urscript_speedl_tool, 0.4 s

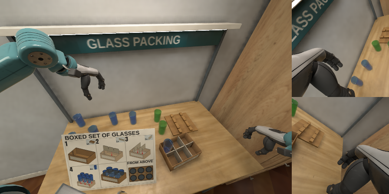R 482 457 230, 0 100 0, 11 0 99, 58, tips 15 10 124, 22 84 126, 4 83 125. L -217 260 363, 0 100 0, -29 0 -96, 64, tips 15 -7 124, 21 -87 126, 4 -86 125. Base. Camera 685, 0 63 78, 100 0 0

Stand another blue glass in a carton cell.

speedl(in_tool([0.000, 0.000, 0.000, 0.00, 0.00, 0.00]), a=5) # right
rq_move(100) # right
set_thumb([0.000, 0.000, 0.000]) # right
set_index([0.000, 0.000, 0.000]) # right
set_middle([0.000, 0.000, 0.000]) # right
speedl(in_tool([-0.128, 0.047, 0.156, -0.01, -0.01, 0.13]), a=5) # left
rq_move(83) # left
set_thumb([0.000, 0.000, 0.000]) # left
set_index([0.000, 0.000, 0.000]) # left
set_middle([0.000, 0.000, 0.000]) # left
set_base([0.000, 0.000, 0.000])
